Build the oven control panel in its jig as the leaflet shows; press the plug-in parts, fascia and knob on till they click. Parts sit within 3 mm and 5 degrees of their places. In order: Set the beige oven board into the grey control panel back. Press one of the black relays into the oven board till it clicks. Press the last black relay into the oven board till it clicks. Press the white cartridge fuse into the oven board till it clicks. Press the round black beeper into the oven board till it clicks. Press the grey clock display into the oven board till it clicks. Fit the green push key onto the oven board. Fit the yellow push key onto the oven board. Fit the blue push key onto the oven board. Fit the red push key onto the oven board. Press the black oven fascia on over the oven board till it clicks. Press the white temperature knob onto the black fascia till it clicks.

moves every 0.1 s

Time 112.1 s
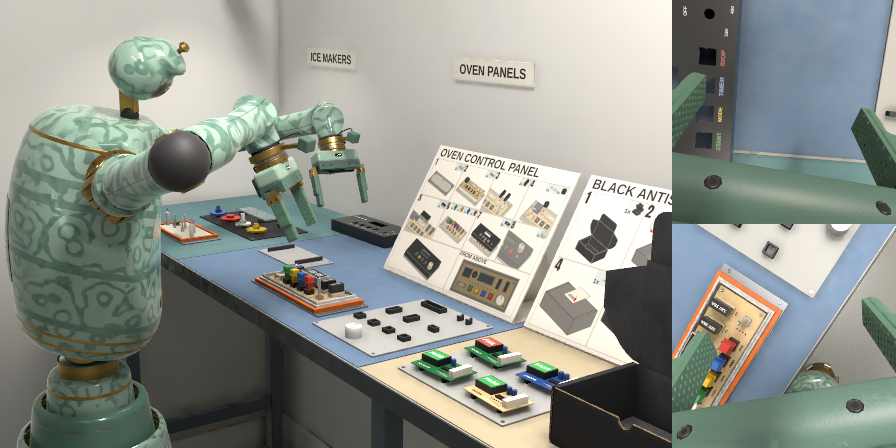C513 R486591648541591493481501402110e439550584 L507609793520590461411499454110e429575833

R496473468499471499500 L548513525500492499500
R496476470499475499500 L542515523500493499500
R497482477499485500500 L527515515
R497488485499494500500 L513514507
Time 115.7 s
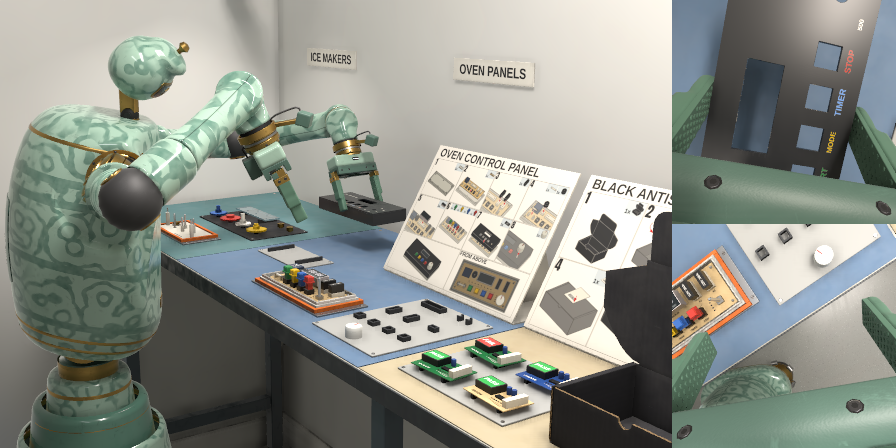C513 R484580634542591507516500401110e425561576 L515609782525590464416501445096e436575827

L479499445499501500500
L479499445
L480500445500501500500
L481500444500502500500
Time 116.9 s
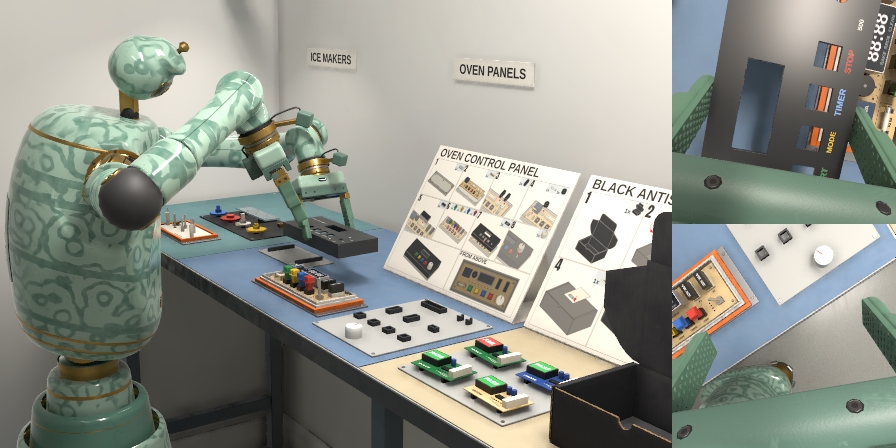C513 R484580634542591507516500401110e425561576 L496610716523590463415500448096e454578800

L495499476
L498498490
L499499497
L499499500
hold
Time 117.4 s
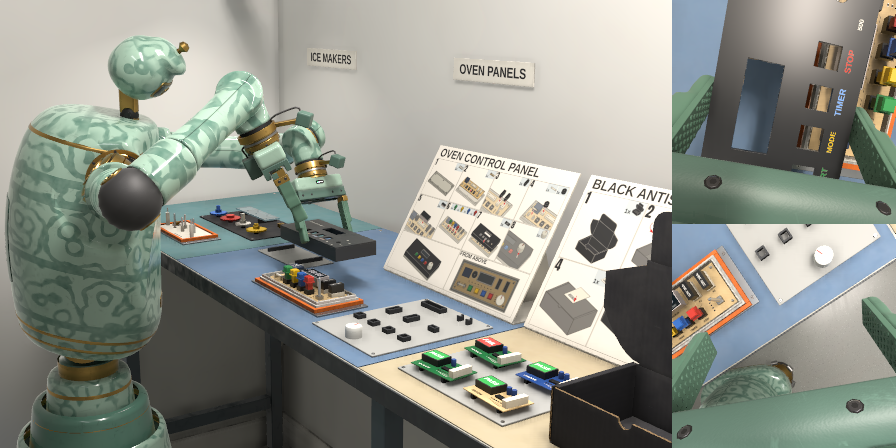C513 R484580634542591507516500401110e425561576 L495610710523590462414500448096e456578795

L499499500
L497499495
L495499488
L490499476
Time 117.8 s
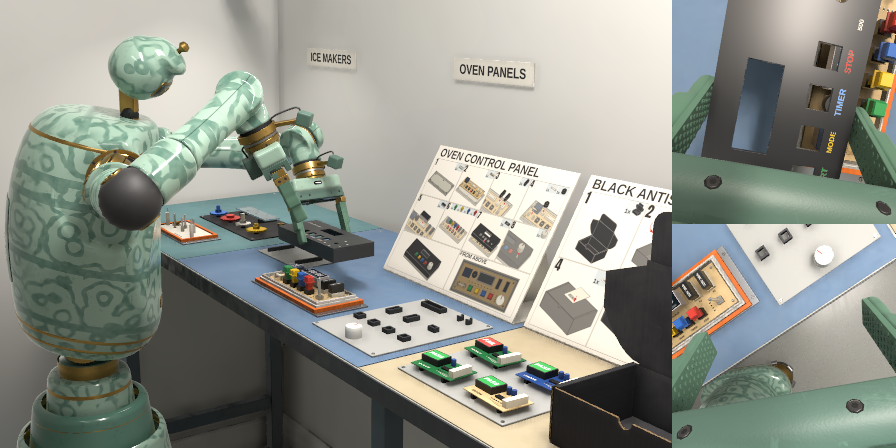C513 R484580634542591507516500401110e425561576 L494610707523590462414500448096e457578793

L486499466
L483500458500499500500
L483502456
L486511464
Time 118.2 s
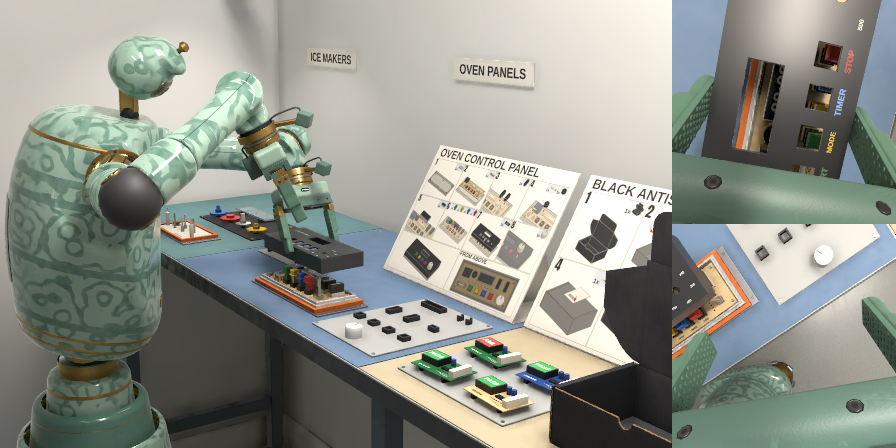C513 R484580634542591507516500401110e425561576 L487611690523590463415500447096e460577780

L490521477
L494522490
L498516497
L499508500500500499500
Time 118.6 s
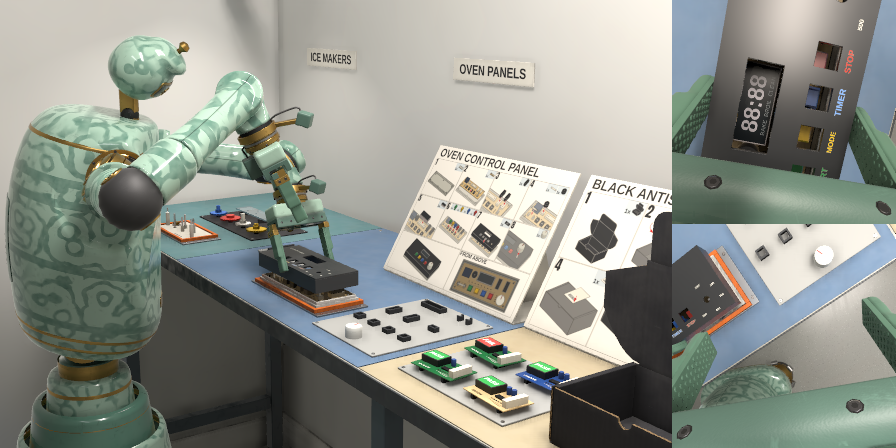C513 R484580634542591507516500401110e425561576 L486619685523590463415500447096e460581775

hold
hold
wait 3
L500499501
hold
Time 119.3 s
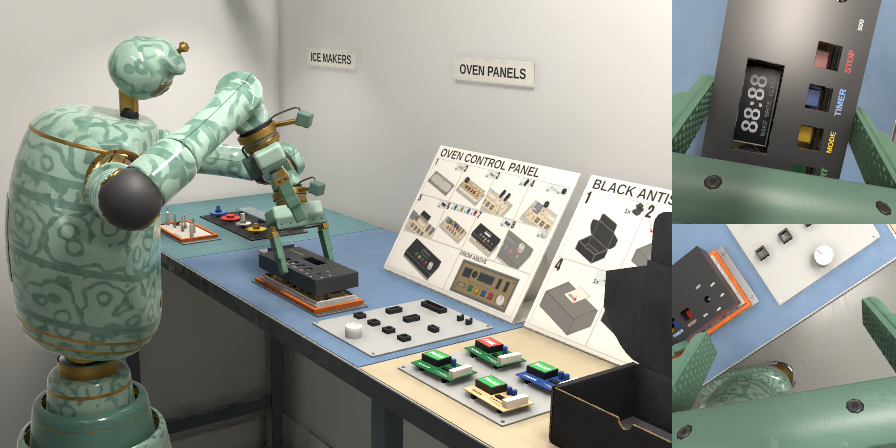C513 R484580634542591507516500401110e425561576 L486619686524590463415501447096e460582776

hold
hold
L500500501
L501502501
L500505501
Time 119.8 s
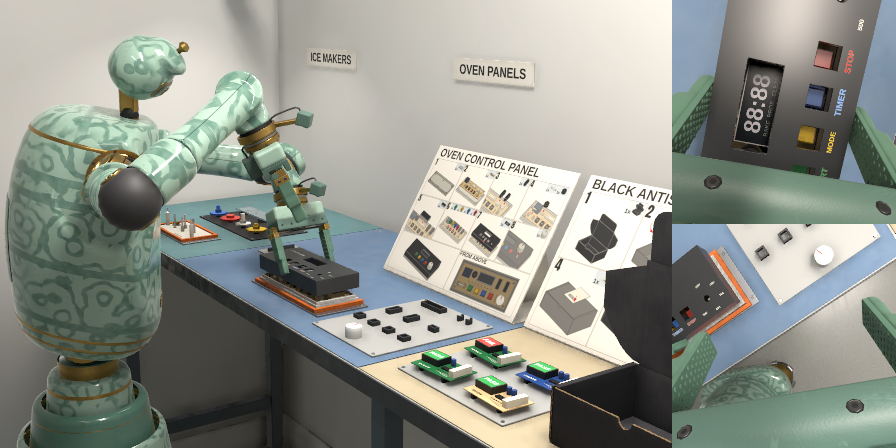C513 R484580634542591507516500401110e425561576 L486620686524590463415501447096e460582776

L500507500
L499508500
L499508500
L499508500
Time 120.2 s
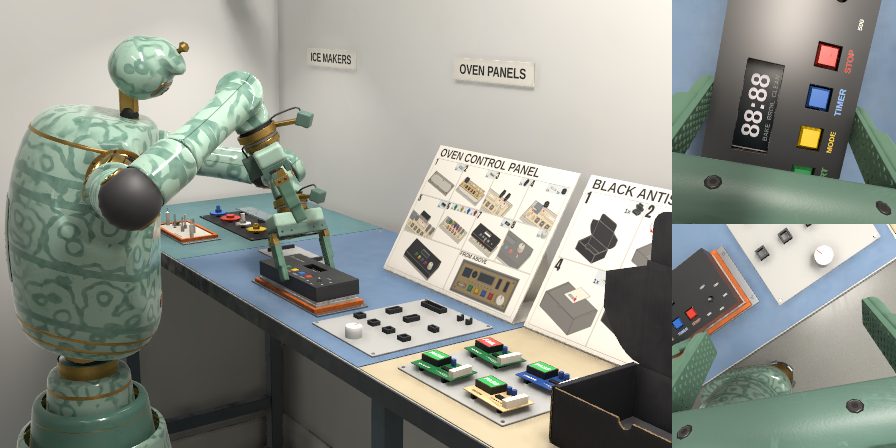C513 R484580634542591507516500401110e425561576 L486623686523590462415500447096e459584776

L500509500
L501510500
L501513500e498511499
L501513500
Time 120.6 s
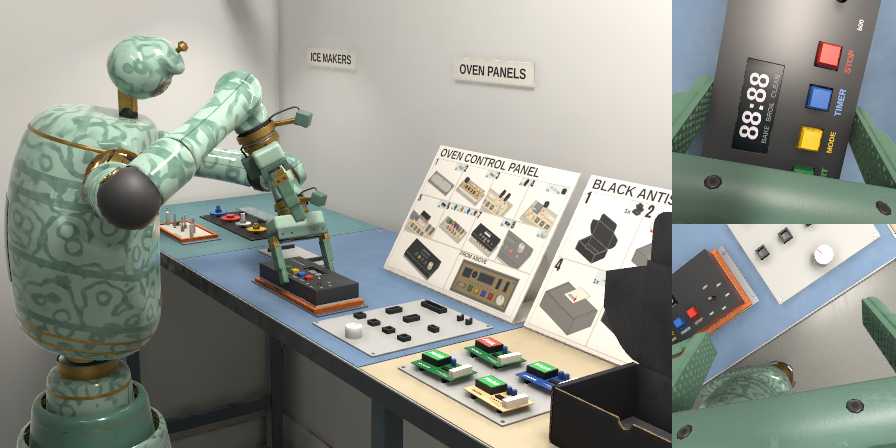C513 R483580634542590507516500401110e425561576 L486624686523589461415499447096e459586776

L501512500
L501507501
L500501501
L500500501
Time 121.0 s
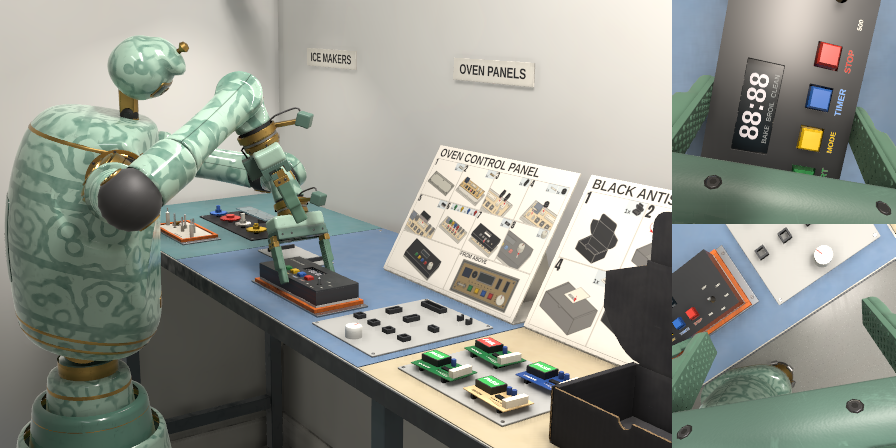C513 R484580634542591507516500401110e425561576 L486624686523589461415499447096e459587776

hold
hold
hold
L500500501502500499510
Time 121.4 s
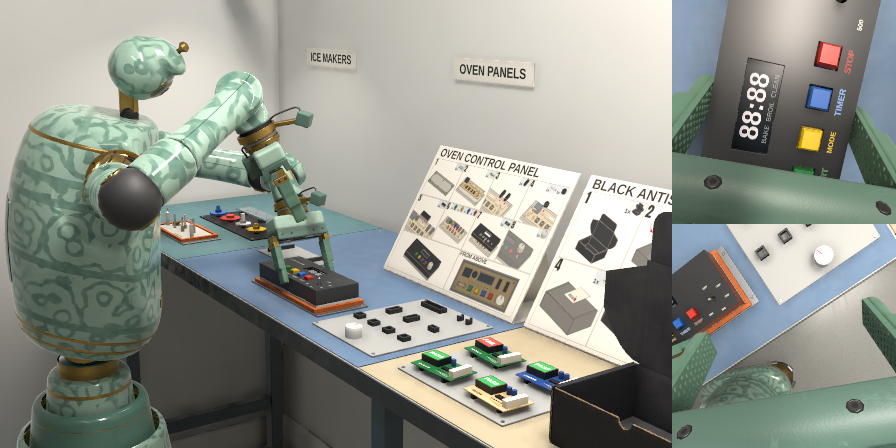C513 R484580634542591507516500401110e425561576 L486624686523589461415499447096e459587776

hold
L500500501
hold
R500500500 L500498500500500500500
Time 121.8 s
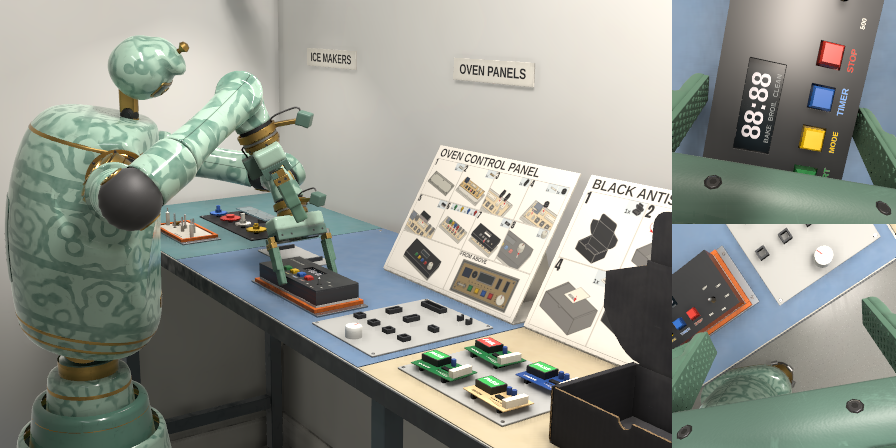C513 R484580634542591507516500401110e425561576 L486624686524590463415501447106e459586776

R503505498500501500500 L500492500
R508511496500502500460 L499484501
R516522492500504500460 L497471505500501500500
R523531489500507500460 L495462513500502500500
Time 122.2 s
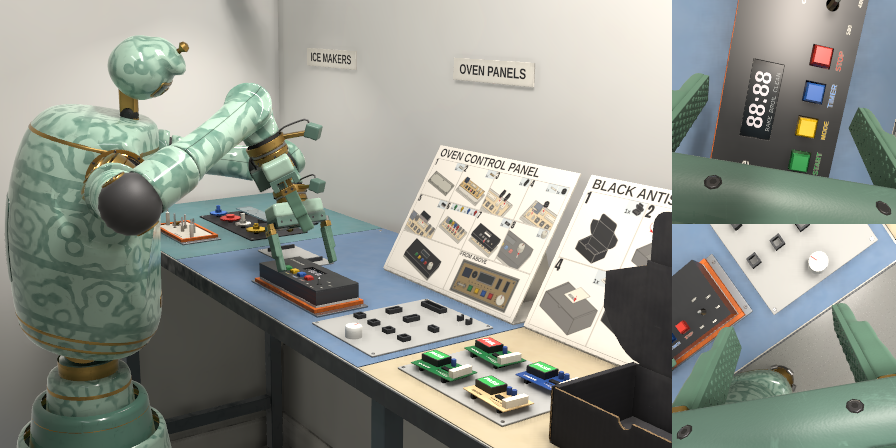C513 R489586631542591505512500401070e425562576 L485616687524590462415501448106e460582777

R527538487500509501473 L490468529500503501500
R530541486500511501500 L486479544500505501504
R531542486500511500500 L483487552501506501500
R530542486500511500500 L482490554501507501500
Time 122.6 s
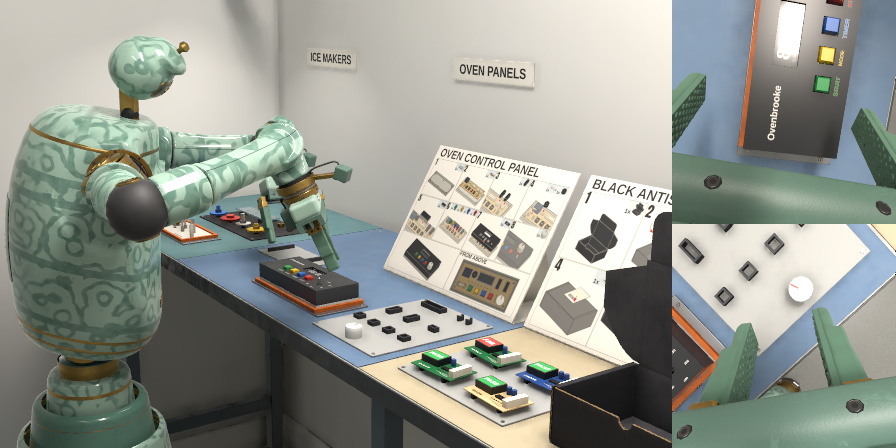C513 R501604625541591499497500400042e427565576 L480607705521590461411500454110e457576792

R526541487501510500500 L481492553501507501500e480502550
R522539490501509500500 L482492554500507501500
R513530494500506500500 L482492554500506501500
R505520498 L481491555501506501500
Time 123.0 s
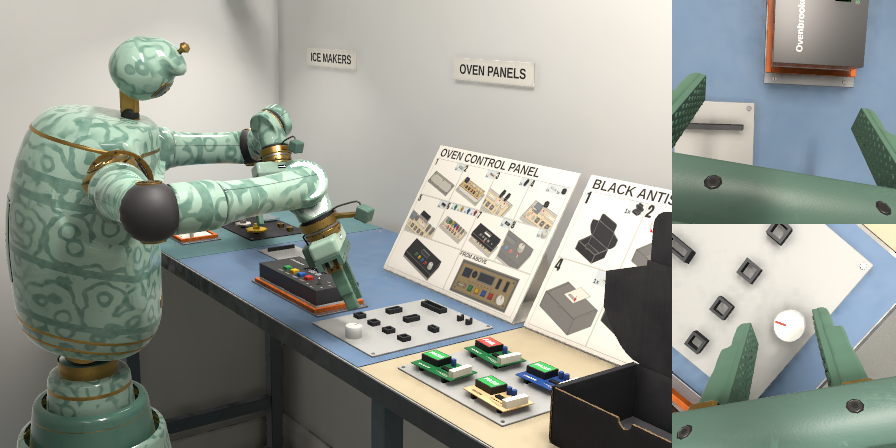C513 R508618621539592495487500401042e432566578 L473604727517590459407500462110e447577813

R500510500 L480491554501507501500
R499503500500500499500 L481491554501507501500
L482491554501507501500
R500499500 L482491554501506501500
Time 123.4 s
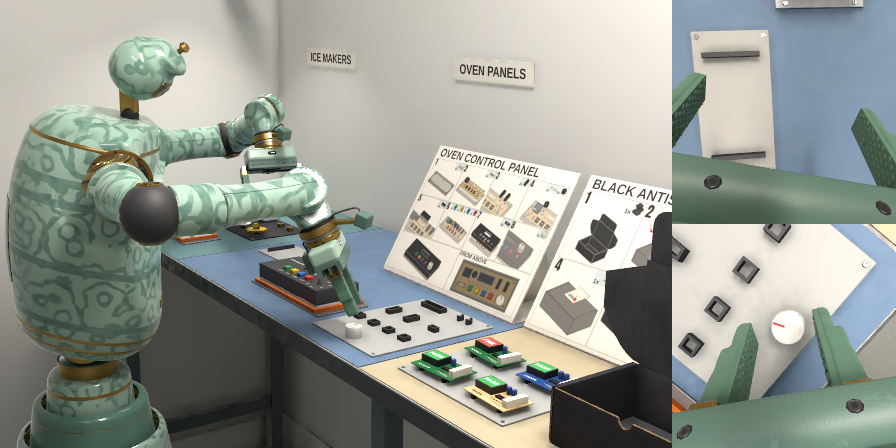C513 R508620621540591495487500401042e431566578 L465600749513590459404501471110e431575831

L482491552501506501500
L483492548501505501500
L488495536
L492497523500501500500
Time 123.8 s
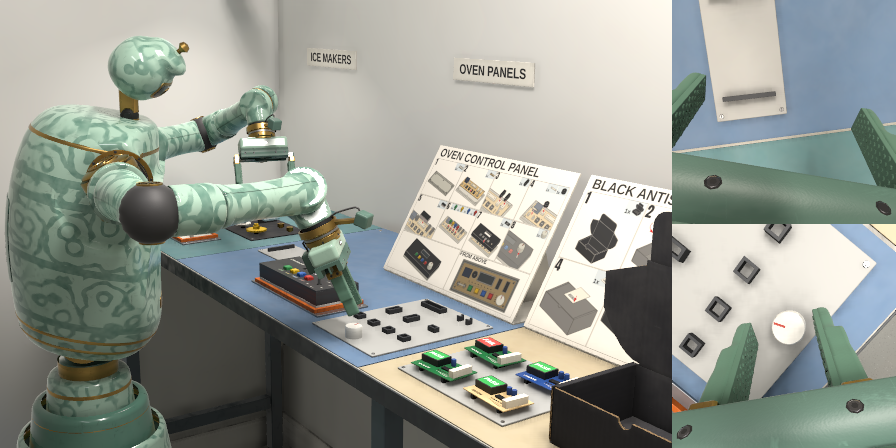C513 R508620621540591495487500401042e432566578 L459597767510591459403500476110e413573841

L496498511
L498499504
hold
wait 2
R499502500
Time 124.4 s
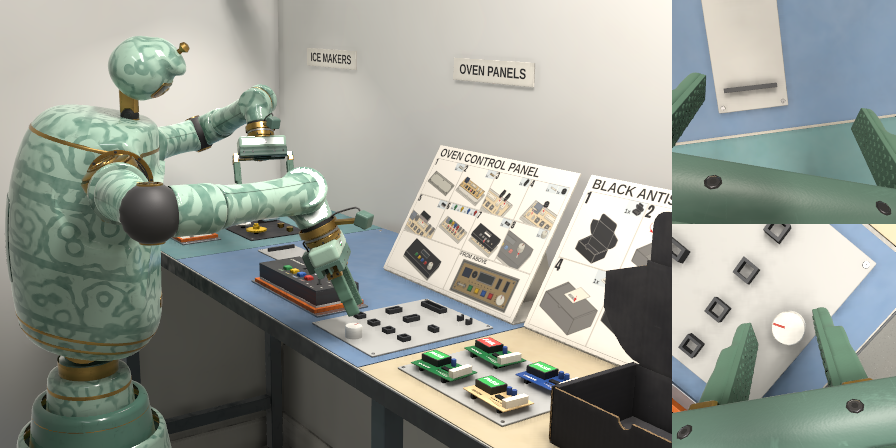C513 R508620621540591495487500401042e432566578 L459597768510591459403500477110e410572843

R500505500
R500510500
R500515500
R499518500
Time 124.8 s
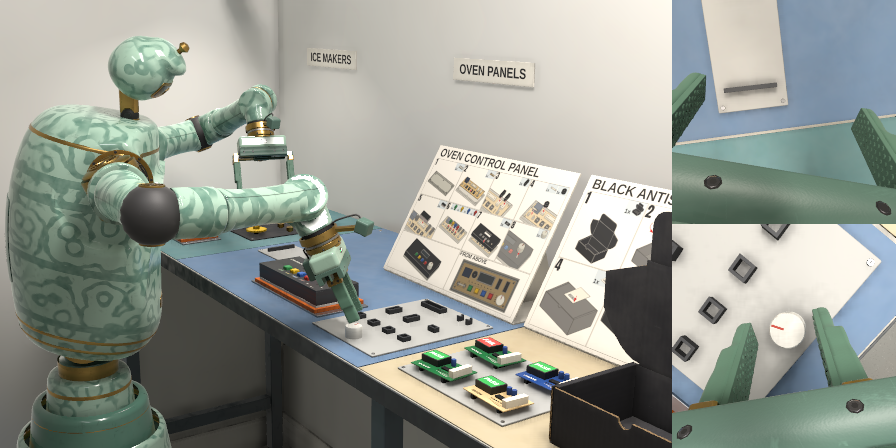C513 R508623621540591495487500401042e432567578 L459597768510591459403500477110e410572843

R499517500
R499513500
R500508500
R500503500
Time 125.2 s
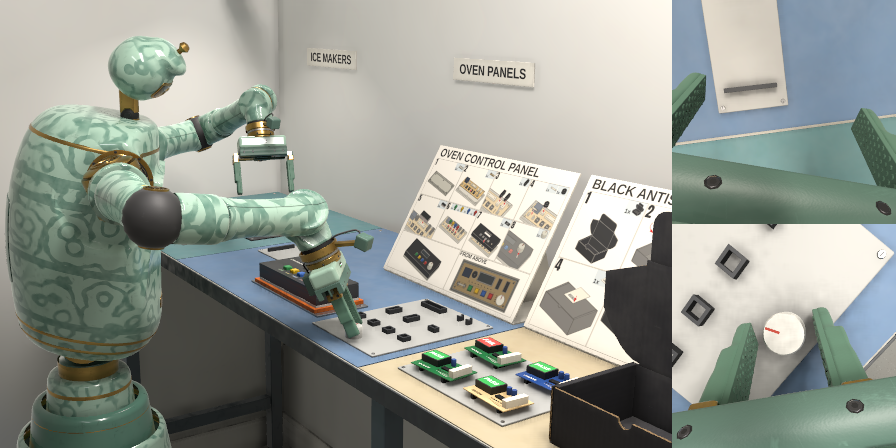C513 R508630621540591494487500401042e432568578 L459597768510591459403500477110e410572843

hold
hold
R499499500500500500477
hold
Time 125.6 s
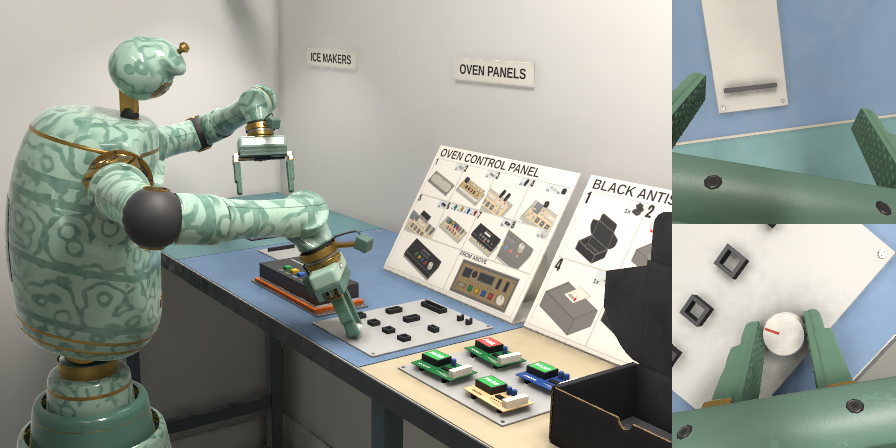C513 R508630621540591494487500401029e433568578 L459597768510591459403500477110e410572843

hold
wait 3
R500493500
R500484500
R499469501500503500500
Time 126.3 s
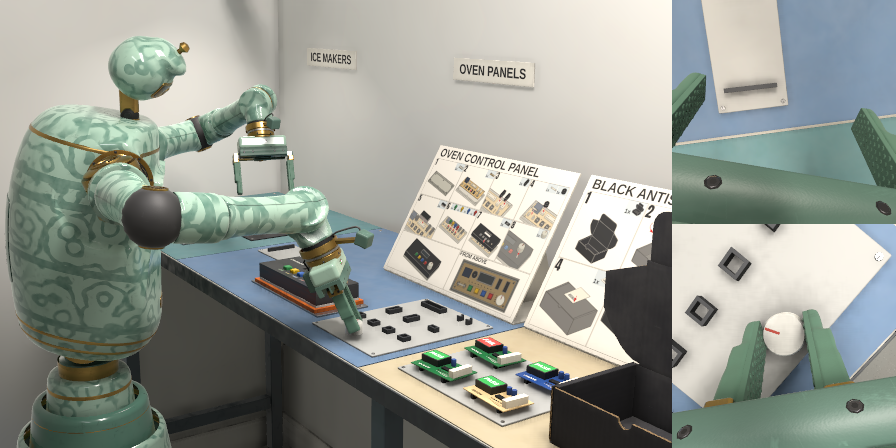C513 R508627621540591495487500401029e432568578 L459597768510591459403500477110e410572843

R497460505500506500500
R491463521500509500500
R486475537500510501500
R483487547499511501500
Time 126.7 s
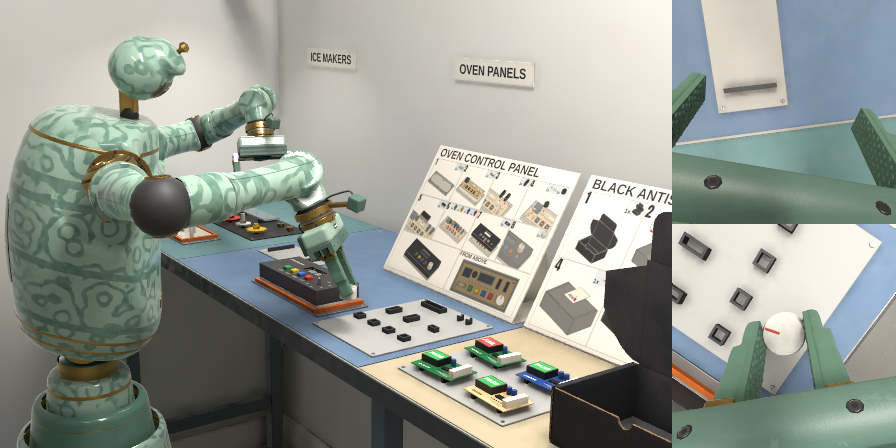C513 R505613629539591490475500403029e437563580 L459597768510591459403500477110e410572843

R482496551500512501500e538479526
R481499552500512500500e539479531
R480500551500512500500e541481538
R481501549500510501500e538485539
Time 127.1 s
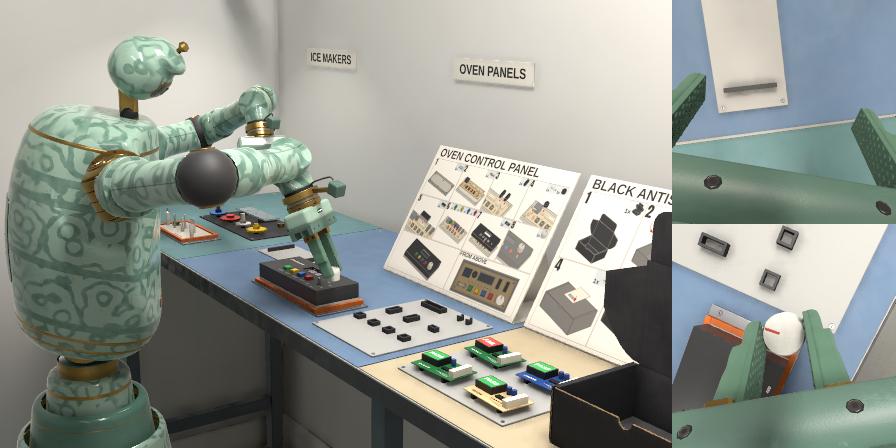C513 R498612651538591483459500409029e453555593 L459597768510591459403500477110e410572843

R484502545501508501500
R488504531501505501500
R493506517
hold
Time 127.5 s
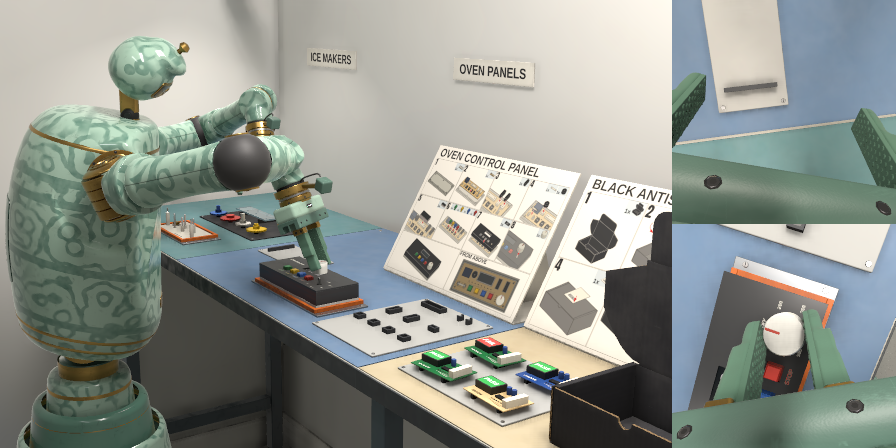C513 R494613664535591480452500412029e463552605 L459597769510591459403500477110e410572843

R499501502
hold
hold
R500502499
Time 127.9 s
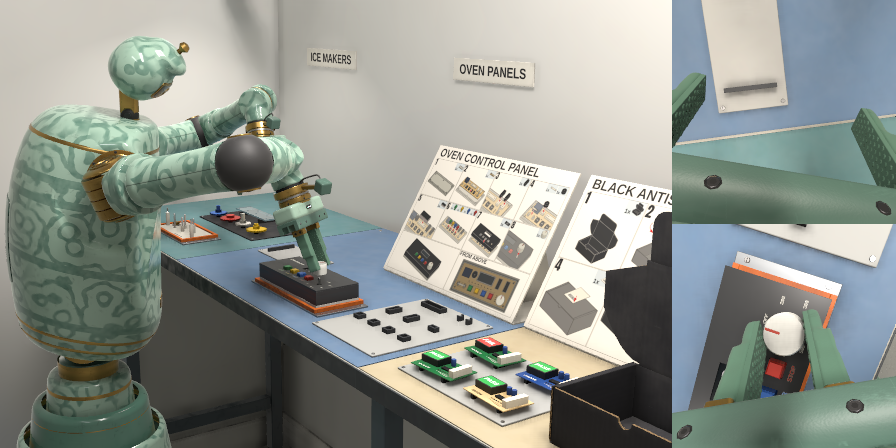C513 R493614665535592481452500412029e464552606 L459597768510591459403500477110e410572843

R500505498500499500500
R500506499
R500507500
R500507500
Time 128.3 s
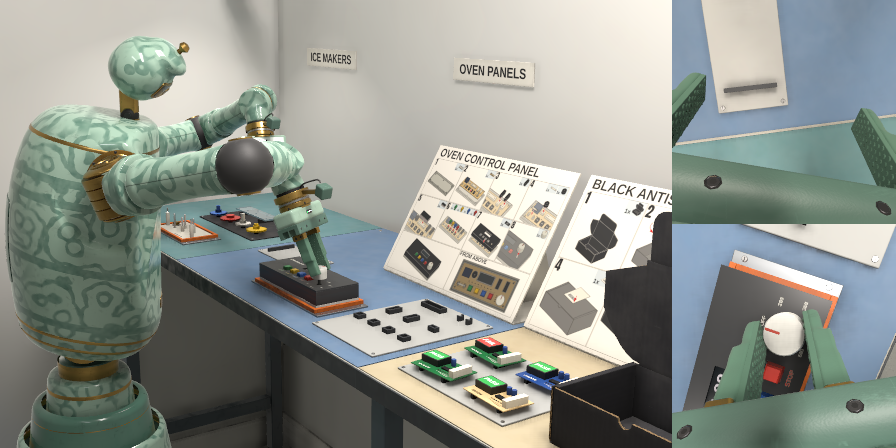C513 R494616665535592481453500412029e464554605 L459597768510591459403500477110e410572843

R499508500
R499509499
R500510499
R501512499
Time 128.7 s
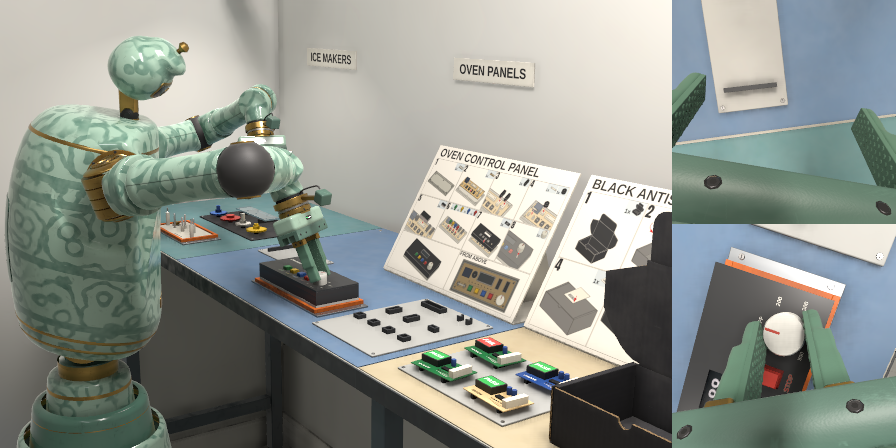C513 R493619665536591481453500412029e464555605 L458597768510591459403501477110e410572843

R501517499
hold
R501516499
hold
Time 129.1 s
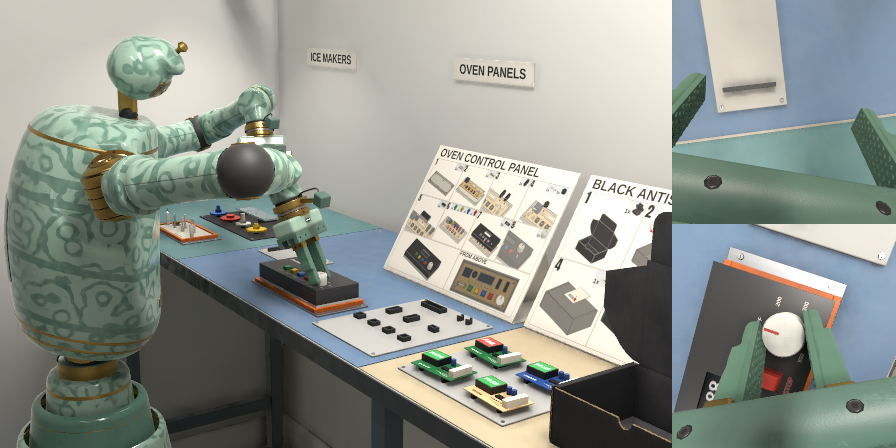C513 R494620665537591480453500412029e465556606 L458597768510591459403501477110e410572843

R501512499
R500505499
R500499499
R500498500
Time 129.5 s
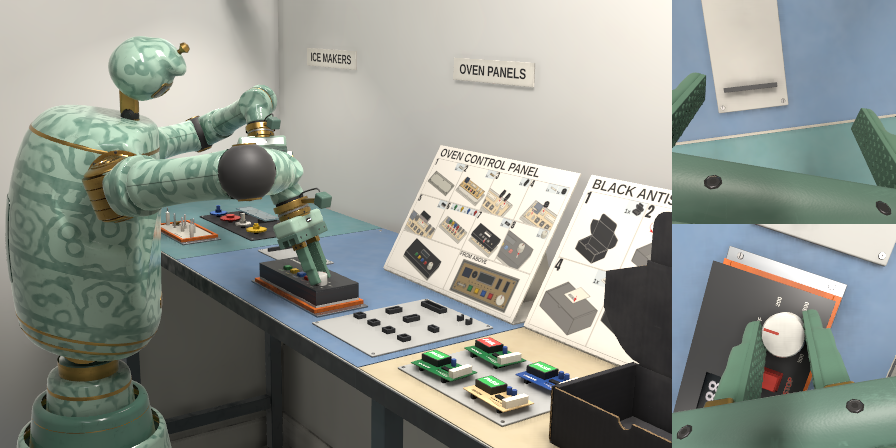C513 R494620665536591481453500412029e465556605 L459597768510591459403500477110e410573843

hold
R499498500
hold
R499498500501500500510
R499498500501500500508
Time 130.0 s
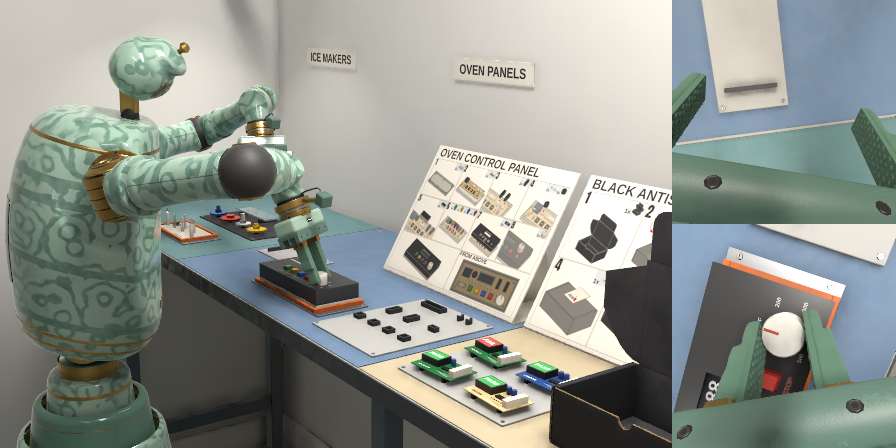C513 R494620665535591480453499412034e465556606 L459597768510591459403500477110e410572843

hold
hold
R500499500
R500493500
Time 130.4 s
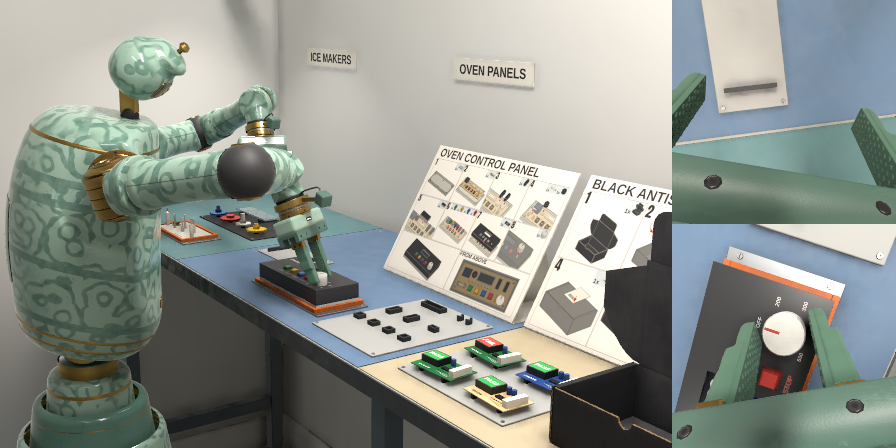C513 R493619665535592481453500412037e464556605 L459597768510591459403500477110e410572843

R499484499500499499500
R498471494500496499500
R496463487500492500500
R493463479499486500500
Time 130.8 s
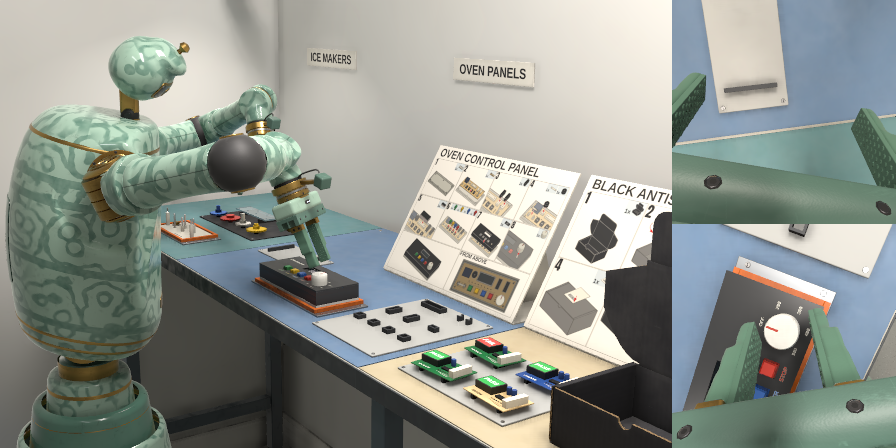C513 R493609662537591483458500409037e460551601 L459597768510591459403500477110e410572843

R491467472499482499540
R491469469500481499540
R491470469500481499540
R491470470499480499537
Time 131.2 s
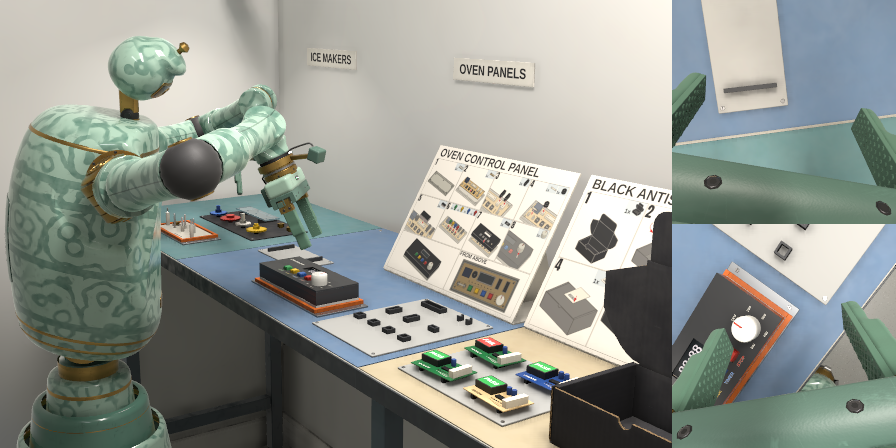C513 R489596650541591494483501401082e443552586 L459597768510591459403500477110e410572843

R491470470499480499500
R490471469499481499500
R490472470499483500500
R493478477499488500500
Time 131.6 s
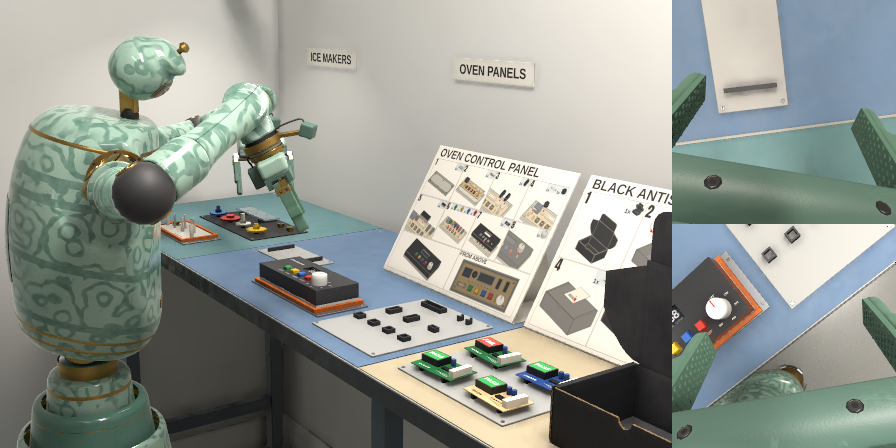C513 R485584638542591505511500401110e428560577 L459597768510591459403500477110e410572843

R496485484499494500500
R498492492
hold
hold
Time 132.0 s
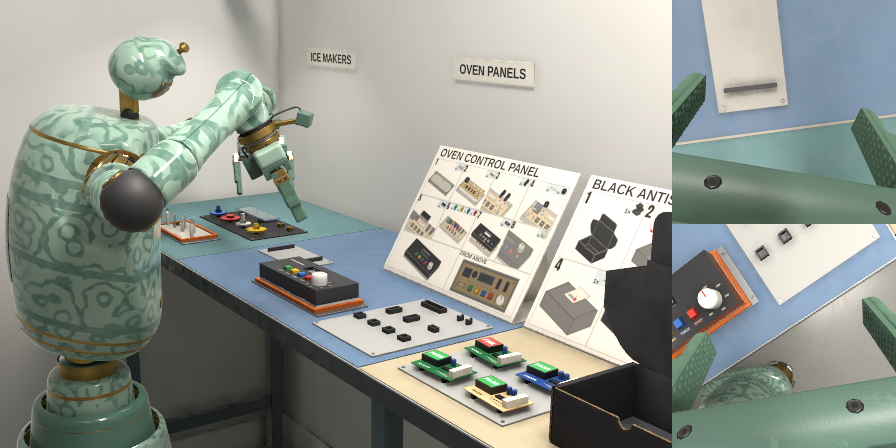C513 R484580634542591507516500401110e425561576 L459597768510591459403500477110e410572843

hold
hold
hold
hold
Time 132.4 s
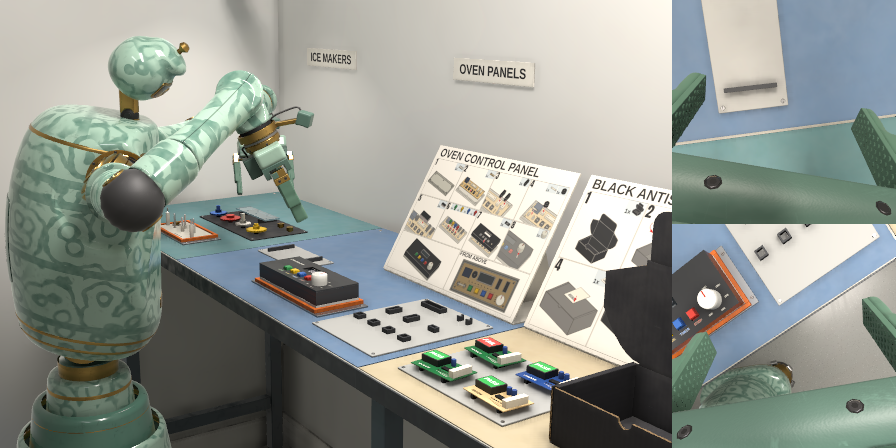C513 R484580634542591507516500401110e425561576 L459597768510591459403500477110e410572843

hold
hold
hold
hold
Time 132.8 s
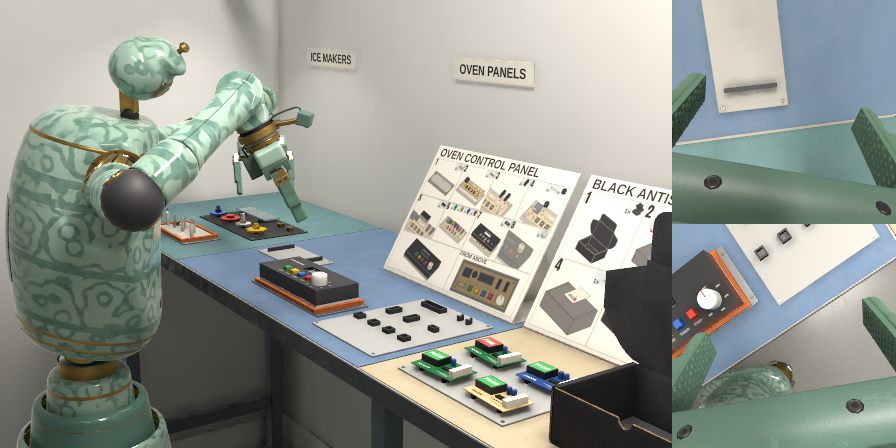C513 R484580634542591507516500401110e425561576 L459597768510591459403500477110e410572843

done
